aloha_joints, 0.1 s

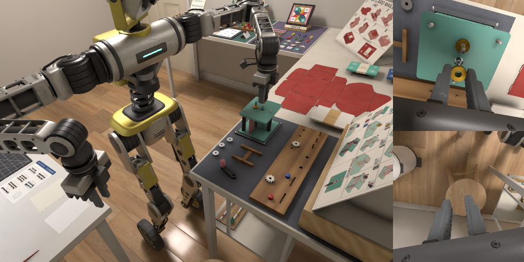R joints 94 92 -95 130 -90 90 8, 300 -358 194, 0 0 -100, -50 87 0, 20. L joints 97 79 -105 126 -94 82 54, 336 316 160, 0 0 -100, -12 99 0, 22. Torso joints 452. Base. Camera 763 -420 715, -57 50 -65, 71 70 -8
[1.692, 1.377, -1.840, 2.193, -1.641, 1.433, 0.939, 0.20, 1.646, 1.599, -1.654, 2.263, -1.576, 1.564, 0.144, 0.18, 0.452, 0.000, 0.000, 0.000]

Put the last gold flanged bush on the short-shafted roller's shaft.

[1.661, 1.372, -1.855, 2.188, -1.673, 1.401, 0.947, 0.00, 1.646, 1.600, -1.654, 2.264, -1.577, 1.564, 0.144, 0.18, 0.452, 0.000, 0.000, 0.000]
